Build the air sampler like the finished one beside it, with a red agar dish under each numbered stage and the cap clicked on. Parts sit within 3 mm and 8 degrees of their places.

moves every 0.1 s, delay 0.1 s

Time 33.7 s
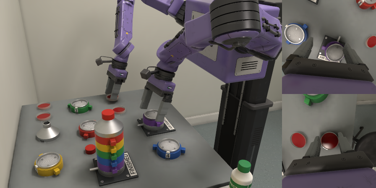C525 R469623508473595484451501587053e492515579 L510612445471594485455500589091e553520383

R529478465500486500500 L498499482500523500500
R535482458500482500500 L499498483500523500500
R540485453500480500500 L500498483500523500500
R542487450500478500500 L501498484500523500500
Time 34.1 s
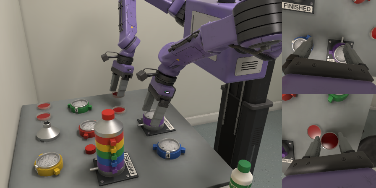C525 R479616496476595480437500578053e491511571 L509611439468594494481500598091e564521376

R543489449499478500500 L502499484500523499497
R543490448499479499500e498495456 L504499484500523499500
R542492449499480499500 L505498484500522499500
R542494449500482499500 L508498484500522500500
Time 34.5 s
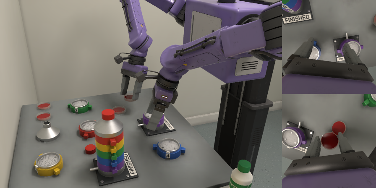C525 R493612478482595475419500559053e490509556 L510611434468595503508500600088e575522371

R541497452500484500500 L509498485500523500500
R537500457499487500500 L511498486499523500500
R531502463499490500500 L512498486499523499500
R523503472499493499500 L513498487499523499500
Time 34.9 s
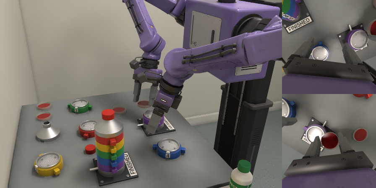C525 R507611462487595472410500543053e491510540 L513610428470595511535500594088e587525368

R516503481 L514499487500523499500
R509502489499498500500 L515500487500523500500
L516501487500523500500
R501500499 L516504487499523500500
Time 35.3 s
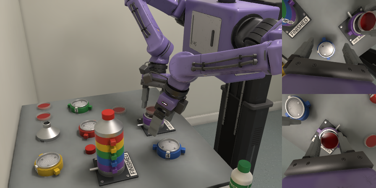C525 R512612455488595471408501539053e492512535 L518610424474595519559500581088e598532367

L516507487499523499500
L515513489499520499500
L513518490500516499500
L510520493500511500500
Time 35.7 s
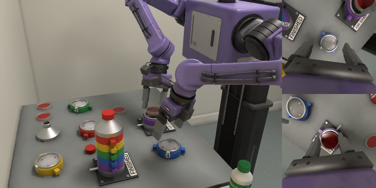C525 R513612455488595471408501539053e492512535 L524613419480595524577500563088e606540367

L507518495
L504512498499503500500
hold
hold
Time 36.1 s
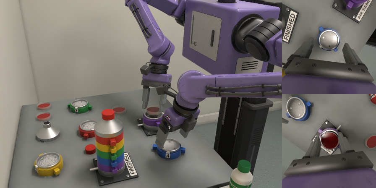C525 R513612455488595471408500539053e492512535 L526618418482595526582500557088e607543367

L500500500
hold
L500501500
R500502500 L499504501
R500505500 L498508502
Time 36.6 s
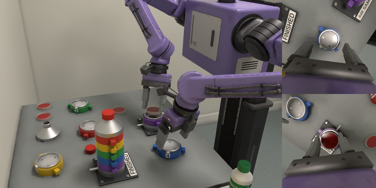C525 R513612455488595471408500539053e492512535 L526619418482595525582500557088e606542367

R500508500 L497514503
R500509500 L496518504500500500497
R500507500 L496519505
R500505500 L497517505500500500497
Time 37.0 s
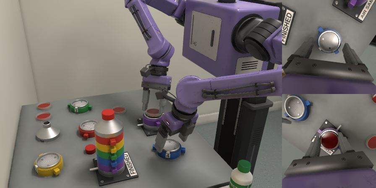C525 R513615455488595471408500539053e492514534 L525624419483595525582500557085e599536366

L498513505500500500496
L499510504
hold
hold
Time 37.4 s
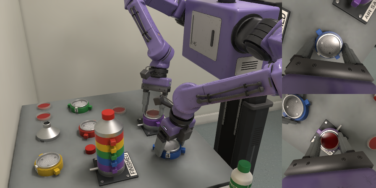C525 R513616455488595471408501539053e492514533 L524628420483595525582500557081e594534366

L499500500
R500500500500500500516 L499500500501500501497
hold
L500500500500500500497
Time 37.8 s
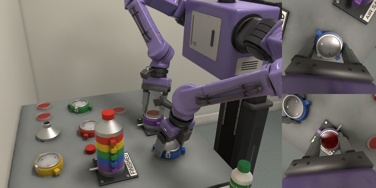C525 R513616455488595471408501539069e492514533 L524629420482595526582500557078e595534366

hold
L500500500500500500497
hold
hold
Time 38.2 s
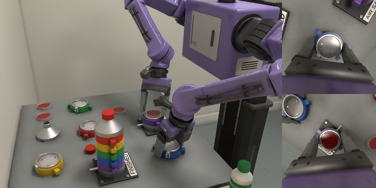C525 R513616455488595471408501539069e492514533 L524629420482595526582500557078e595534366

hold
R500495503 L499494501500499500493
R499490506 L497488503500497500500
R493488512500503500500 L493481505500493500500
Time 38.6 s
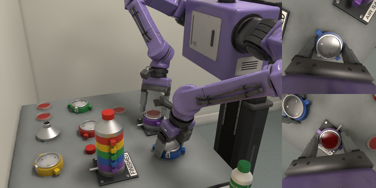C525 R513615455488595471408501539069e492513534 L524628420482595526582500558077e595534366

R486490518500507500500e500489519 L491478508499489500500
R475494526500512500500 L488478510500484500500
R467498533500515500497 L486480511500480500500
R459501539500518500500 L484484511500478500500
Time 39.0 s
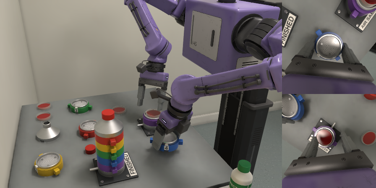C525 R507612462486595472412501547069e491510543 L521621423479595523573500569077e593531367

R454504542500520500500 L484487512500477500500
R452508542501520501500 L484490512500477500500
R454513539501518501500 L485491512500476500500
R459519531501513501500 L485492511500476500500
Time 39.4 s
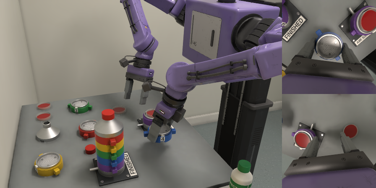C525 R491614476479595476425500566066e489511556 L515616427474595516552500586077e585527368

R465523523500508500500 L486492510500476501500
R474522515500505500500 L487493510501477501500
R482518509 L488493511501477501500
R491511504 L490493511500477500500
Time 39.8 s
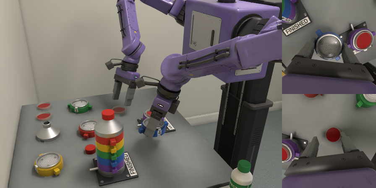C525 R480621484477595478432501573066e487515560 L510614430470595508525500597077e576524370

L491492511500477500500
L492492512500477500500
L493491512500477500500
L496491513500477500500
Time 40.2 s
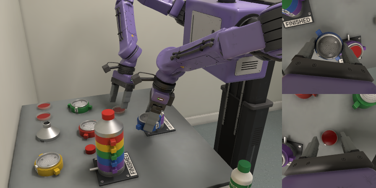C525 R478623484477595478432500573066e487516560 L507611434469595499498500600077e567521374

L498492513500477501500
L500492513500476501500
L501492514500476500500
L503491514500476500500
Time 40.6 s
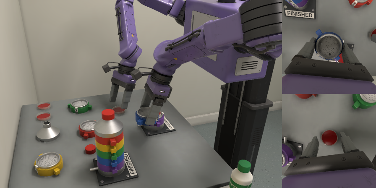C525 R478623484477595478432500573066e487516560 L506609439470595491470500595077e559519379

L505491515500477500500
L506492516500477500500
L507495516500477500500
L507498517500477500500
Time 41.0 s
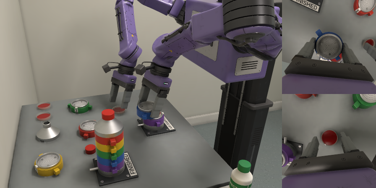C525 R478623484477595478432500573066e487516560 L508606444474595482445500583077e552517385

L508501518500477500500
L508504519500477500500
L508508520500478500500
L508512519501480500500
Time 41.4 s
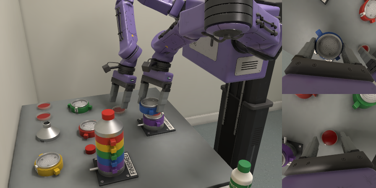C525 R478623484477595478432500573066e487516560 L510607450480595476424500565077e543518392

L507514518501482500500
L506512514501486500500
L504509510500490500500
hold
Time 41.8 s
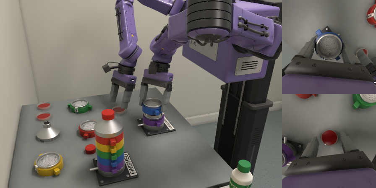C525 R478623484477595478432500573066e487516560 L513611456485595473412500548077e537522397

hold
hold
hold
R499503499 L501504500500500500506
